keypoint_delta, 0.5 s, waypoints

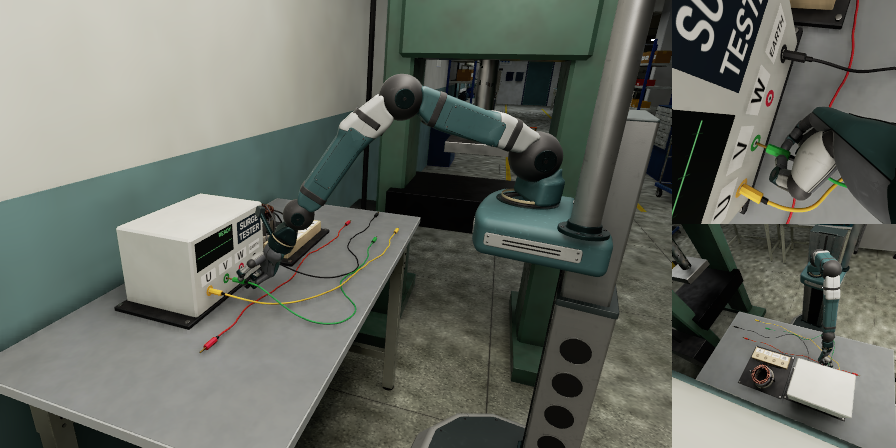R -231 517 968, -77 47 -44, 16 80 58, 2, tips 17 34 106, 18 57 108, 6 45 63. Base. Camera 572, 1 34 94, 100 -2 0

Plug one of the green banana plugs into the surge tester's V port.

R489499504502505502500497497t501504499i501494497m500500500 B500500500
